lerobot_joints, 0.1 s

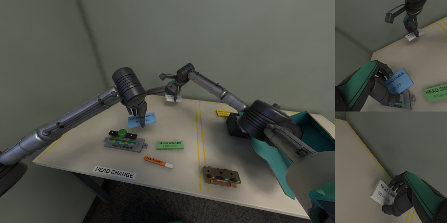R joints 79 33 -61 64 48 -65 32, 716 -231 910, 2 0 -100, 100 -6 2, 49, tips 14 8 124, 22 72 125, 4 72 125, -12 69 121, -28 68 109. L joints 75 19 -64 110 35 -104 69, 496 -23 972, 2 0 -100, -100 1 -2, 51, tips 14 -7 124, 20 -73 125, 4 -73 126, -12 -72 122, -28 -68 109. Torso joints 224. Base. Head -15 32. Camera 152 -24 1284, 73 -23 -64, -26 -96 4
{"right_j1.pos": 78.9, "right_j2.pos": 32.7, "right_j3.pos": -61.0, "right_j4.pos": 64.4, "right_j5.pos": 48.0, "right_j6.pos": -65.4, "right_j7.pos": 32.1, "right_grip.pos": 51, "right_thumb_x.pos": 14.4, "right_thumb_y.pos": 8.2, "right_thumb_z.pos": 124.4, "right_index_x.pos": 21.6, "right_index_y.pos": 72.1, "right_index_z.pos": 125.5, "right_middle_x.pos": 3.7, "right_middle_y.pos": 71.7, "right_middle_z.pos": 125.2, "right_ring_x.pos": -12.5, "right_ring_y.pos": 69.4, "right_ring_z.pos": 121.0, "right_little_x.pos": -27.6, "right_little_y.pos": 67.7, "right_little_z.pos": 109.2, "left_j1.pos": 75.4, "left_j2.pos": 18.8, "left_j3.pos": -63.8, "left_j4.pos": 109.7, "left_j5.pos": 35.2, "left_j6.pos": -103.6, "left_j7.pos": 69.0, "left_grip.pos": 53, "left_thumb_x.pos": 14.1, "left_thumb_y.pos": -7.4, "left_thumb_z.pos": 124.3, "left_index_x.pos": 20.4, "left_index_y.pos": -73.2, "left_index_z.pos": 125.4, "left_middle_x.pos": 3.8, "left_middle_y.pos": -73.2, "left_middle_z.pos": 125.5, "left_ring_x.pos": -12.1, "left_ring_y.pos": -72.4, "left_ring_z.pos": 121.9, "left_little_x.pos": -27.9, "left_little_y.pos": -68.2, "left_little_z.pos": 109.1, "t1.pos": 224.5, "forward.pos": 0.0, "left.pos": 0.0, "turn_left.pos": 0.0, "pan.pos": -15.4, "tilt.pos": 31.8}

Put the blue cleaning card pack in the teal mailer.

{"right_j1.pos": 81.5, "right_j2.pos": 32.5, "right_j3.pos": -59.8, "right_j4.pos": 64.6, "right_j5.pos": 49.0, "right_j6.pos": -68.8, "right_j7.pos": 31.0, "right_grip.pos": 34, "right_thumb_x.pos": 15.5, "right_thumb_y.pos": 24.7, "right_thumb_z.pos": 123.3, "right_index_x.pos": 21.1, "right_index_y.pos": 62.1, "right_index_z.pos": 123.4, "right_middle_x.pos": 3.9, "right_middle_y.pos": 67.8, "right_middle_z.pos": 123.9, "right_ring_x.pos": -12.5, "right_ring_y.pos": 69.1, "right_ring_z.pos": 120.9, "right_little_x.pos": -27.5, "right_little_y.pos": 67.5, "right_little_z.pos": 109.2, "left_j1.pos": 75.4, "left_j2.pos": 18.8, "left_j3.pos": -63.8, "left_j4.pos": 109.7, "left_j5.pos": 35.2, "left_j6.pos": -103.6, "left_j7.pos": 69.0, "left_grip.pos": 38, "left_thumb_x.pos": 13.9, "left_thumb_y.pos": -24.5, "left_thumb_z.pos": 123.3, "left_index_x.pos": 20.9, "left_index_y.pos": -63.5, "left_index_z.pos": 123.6, "left_middle_x.pos": 4.0, "left_middle_y.pos": -67.3, "left_middle_z.pos": 124.2, "left_ring_x.pos": -12.8, "left_ring_y.pos": -70.7, "left_ring_z.pos": 120.8, "left_little_x.pos": -27.8, "left_little_y.pos": -68.0, "left_little_z.pos": 109.1, "t1.pos": 224.5, "forward.pos": 0.0, "left.pos": 0.0, "turn_left.pos": 0.0, "pan.pos": -15.4, "tilt.pos": 31.8}
